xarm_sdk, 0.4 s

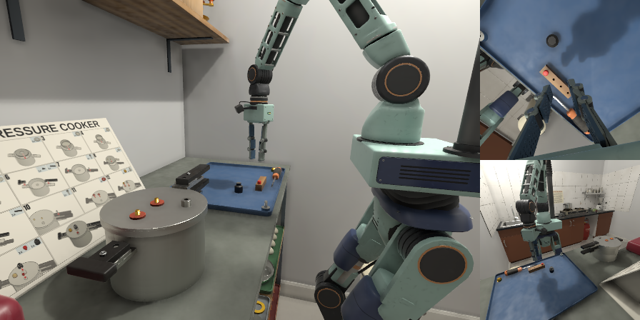R 408 -180 931, 0 0 -100, 88 -48 0, 32. Base. Camera 235 719 1124, 25 -94 -23, -97 -26 2
arm.set_servo_cartesian([408.0, -180.3, 931.0, -179.9, -0.1, 61.0])
arm.set_gripper_position(199)
base.move(0.0, 0.0, 0.0)

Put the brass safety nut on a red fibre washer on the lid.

arm.set_servo_cartesian([389.2, -296.8, 904.7, -180.1, 0.2, 72.8])
